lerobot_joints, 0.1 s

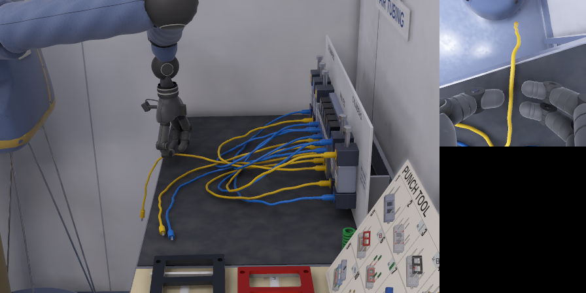R joints 104 20 -113 128 -69 -3 125, 545 -10 21, 4 -1 -100, 34 94 1, 21, tips 0 -23 159, 15 21 160, -15 20 160. Torso joints 648. Base. Camera 774 -1792 821, -5 91 -40, 100 4 -3
{"j1.pos": 103.7, "j2.pos": 19.6, "j3.pos": -113.5, "j4.pos": 127.7, "j5.pos": -68.7, "j6.pos": -3.2, "j7.pos": 125.4, "grip.pos": 13, "thumb_x.pos": 0.0, "thumb_y.pos": -22.6, "thumb_z.pos": 158.6, "index_x.pos": 15.2, "index_y.pos": 20.5, "index_z.pos": 159.9, "middle_x.pos": -15.2, "middle_y.pos": 20.3, "middle_z.pos": 160.0, "t1.pos": 648.2, "forward.pos": 0.0, "left.pos": 0.0, "turn_left.pos": 0.0}

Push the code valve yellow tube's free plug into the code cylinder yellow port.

{"j1.pos": 103.0, "j2.pos": 19.2, "j3.pos": -114.7, "j4.pos": 127.3, "j5.pos": -67.8, "j6.pos": -4.6, "j7.pos": 125.4, "grip.pos": 14, "thumb_x.pos": 0.0, "thumb_y.pos": -22.3, "thumb_z.pos": 159.0, "index_x.pos": 15.2, "index_y.pos": 20.8, "index_z.pos": 160.2, "middle_x.pos": -15.2, "middle_y.pos": 20.7, "middle_z.pos": 160.2, "t1.pos": 648.2, "forward.pos": 0.0, "left.pos": 0.0, "turn_left.pos": 0.0}
